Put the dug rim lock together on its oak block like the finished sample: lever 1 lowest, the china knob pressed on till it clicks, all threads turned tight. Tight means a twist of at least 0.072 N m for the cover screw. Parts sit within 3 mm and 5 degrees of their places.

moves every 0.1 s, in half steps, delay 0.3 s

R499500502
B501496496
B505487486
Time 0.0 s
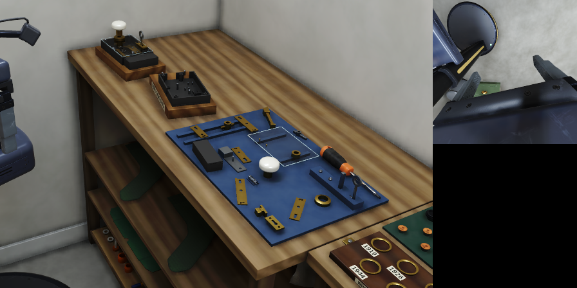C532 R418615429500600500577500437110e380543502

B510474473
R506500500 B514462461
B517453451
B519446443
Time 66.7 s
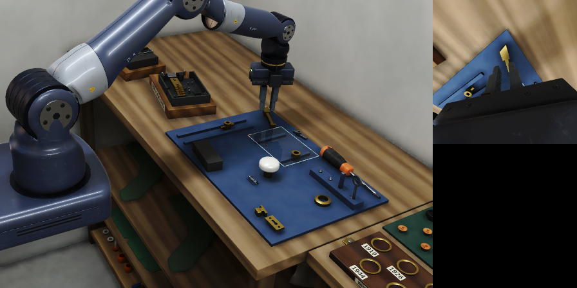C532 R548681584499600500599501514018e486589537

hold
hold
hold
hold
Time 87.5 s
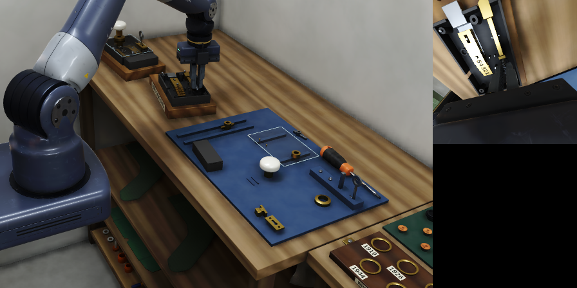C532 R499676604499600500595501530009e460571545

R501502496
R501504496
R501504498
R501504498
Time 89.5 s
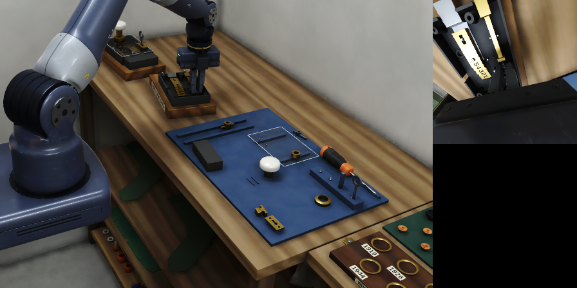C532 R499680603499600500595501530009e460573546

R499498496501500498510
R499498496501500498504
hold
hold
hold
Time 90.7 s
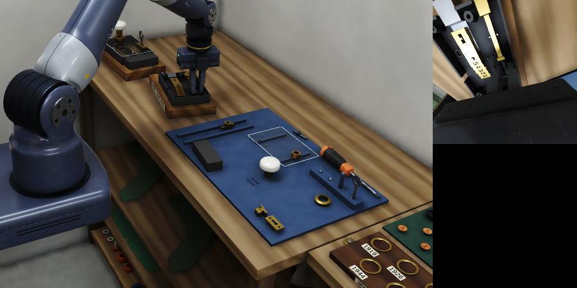C532 R499680603500600500595500530013e460572546

R539472477500520500500
R564488461500534500500
R588498447500546500500
R605498437500552500500
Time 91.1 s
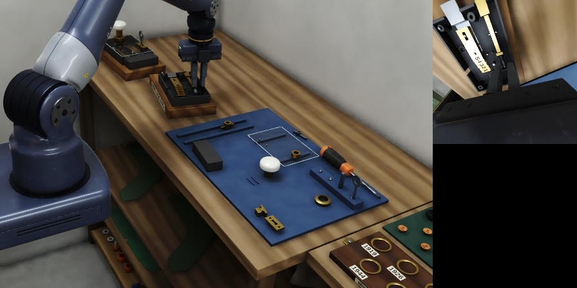C532 R500673602500600500596500528015e460570543

R615498433500558500500
R615498433500558500500
R615500433500558500500
R614502435501558498500
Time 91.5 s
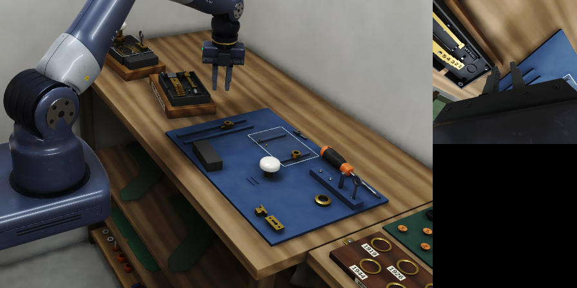C532 R519672592500600499600500496024e469571538

R612512434501558498500
R607524437501556498500
R595536444500548500500
R576542456500538500500
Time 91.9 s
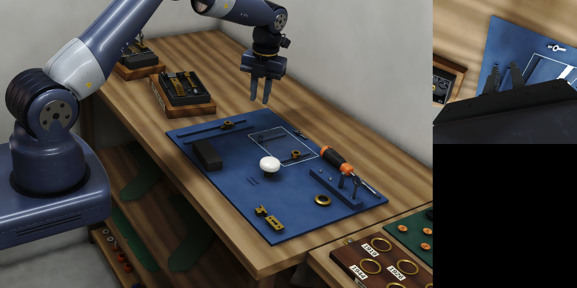C532 R544672577499600500588500453024e482579532

R547532471501524498500
R522516485501512498500
R507504496
R501500498
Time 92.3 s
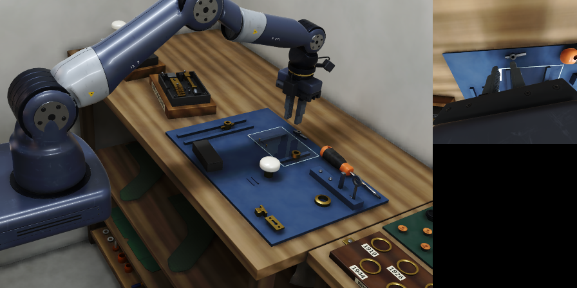C532 R565679565499600500565501424024e495592528

hold
hold
hold
hold
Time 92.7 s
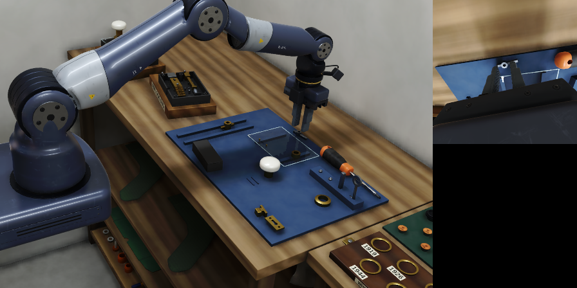C532 R568682563500600500561500421024e497595527

R498498499500502500500
hold
R498500499
hold
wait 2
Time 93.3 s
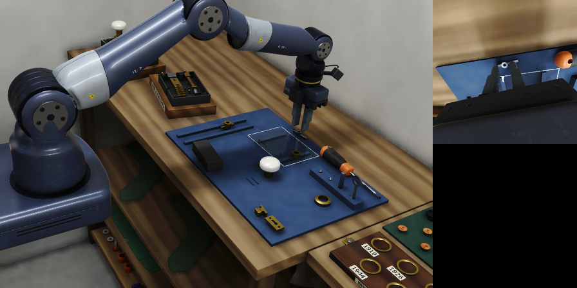C532 R568682563500600500560500420024e497595527

R499506498
R499514498
R501516498
R501512498
R498506499
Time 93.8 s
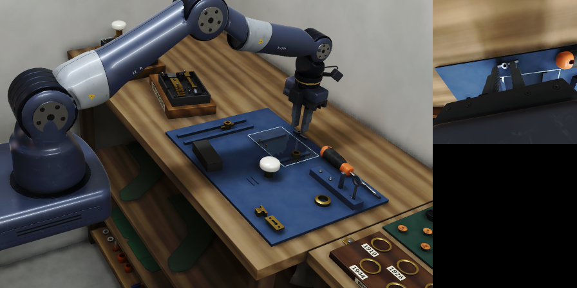C532 R568683563500600500560500420024e497596527

R498502499
hold
R499500498500498500476
hold
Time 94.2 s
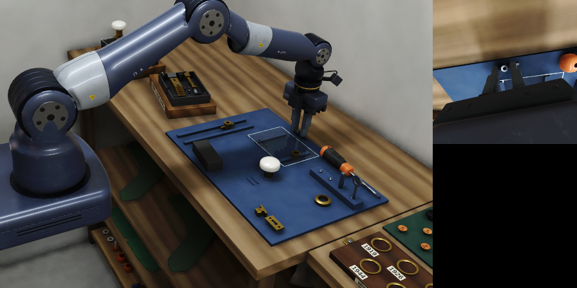C532 R568686563500600500560500420024e497597528

hold
hold
hold
hold
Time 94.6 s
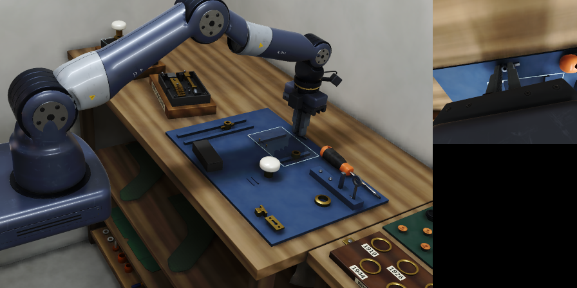C532 R568686563500600500561500421013e497597528

R500488500
R498476499
R491452502500492500500
R480434507500480500500
R458434520500458500500
R439450529500436500500
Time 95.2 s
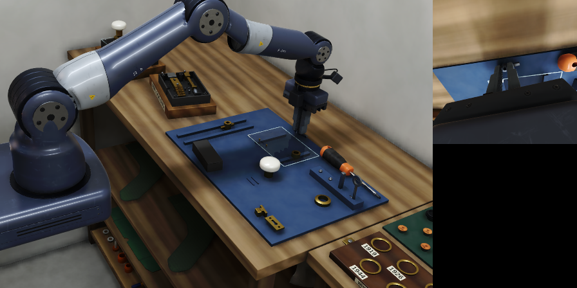C532 R568684563500600500561500421013e497596527

R424472538500420500500
R417490542500410500500
R412498545500406500500
R410498543500406500500
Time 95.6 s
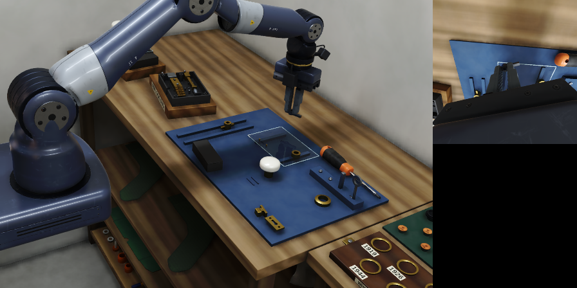C532 R559671568500600500583500444013e490585528

R410498543500404500500
R412498543500404500500
R412498543500404500500
R413498541499406502500
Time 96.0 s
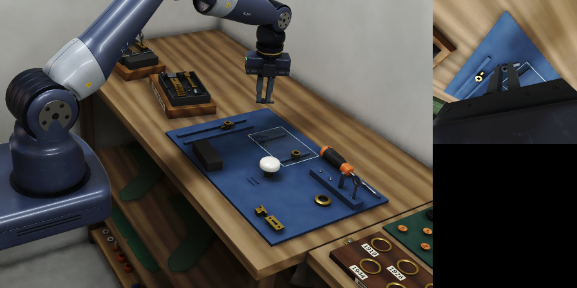C532 R541670578500600500599500510013e479576532

R410498543499406502500
R412498543502406501500
R413498541502406501500
R415500540500410500500
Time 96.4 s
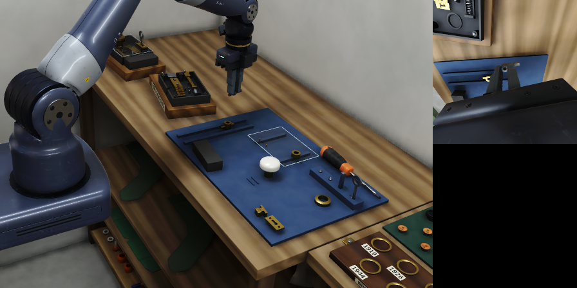C532 R521670588500600499567500574013e469570536

R426510537500420500500
R441520528499436502500
R463520515499460502500
R482514506502480501500
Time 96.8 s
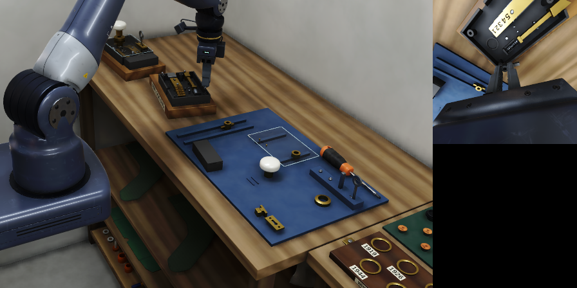C532 R503670598500600500503500600013e460567540

R494506500
hold
R501498498500500500500
hold
